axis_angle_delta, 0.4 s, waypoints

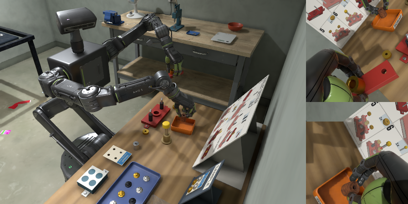R 655 -8 79, -1 0 -100, 82 58 -1, 17, tips 15 32 124, 24 64 125, 6 64 125, -10 43 56, -22 42 51. L 483 210 142, 0 1 -100, -94 33 0, 26, tips 15 -26 124, 24 -67 125, 7 -67 125, -10 -43 56, -22 -42 51. Base. Camera 970 -806 761, -42 70 -59, 86 51 0

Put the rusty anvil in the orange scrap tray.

right position: 0.4 0.0 -1.3; rotation: -0.43 -0.90 -0.07 0.2; gripper: 0.3; thumb: 0.2 1.5 -0.5; index: -0.2 -0.6 -0.2; middle: 0.0 -0.8 -0.3; ring: 0.0 0.0 0.0; little: 0.1 -0.1 0.1
left position: 0.0 0.0 0.2; gripper: 1.1; thumb: 0.3 -3.0 -1.1; index: -0.3 1.3 -0.4; middle: -0.1 1.6 -0.6; ring: 0.0 0.1 0.0; little: 0.1 0.0 0.0
base: 0.0 0.0 0.0
